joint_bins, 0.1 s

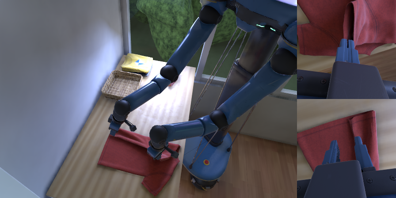R joints -13 45 49 -14 -86 64, 711 -124 110, 19 -20 -96, -77 -64 -2, 32. L joints -10 31 76 2 -110 -66, 589 118 106, -7 -2 -100, -97 -23 7, 1. Torso joints 681. Base. Camera 883 456 1036, -37 -55 -75, -85 52 3

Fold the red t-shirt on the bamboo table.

128 128 129 128 128 128 86 128 124 136 132 126 131 1 128 128 128 128
